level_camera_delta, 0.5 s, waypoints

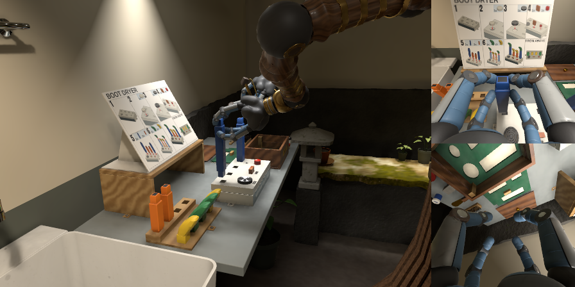R 175 287 1619, -45 84 31, -88 -48 2, 70, tips 0 -45 178, 45 0 179, 0 45 179, -45 0 179. L 12 268 1146, -85 40 34, 0 -65 76, 40, tips 0 26 178, 28 -2 178, 2 -33 178, -30 2 177. Base. Camera 555, -1 28 96, 100 3 0

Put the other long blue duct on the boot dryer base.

R500500499500500500499t500500500i500500500m500500500r500500500 L506517506500500500485t501490495i486511493m492514494r511491495 B500500500
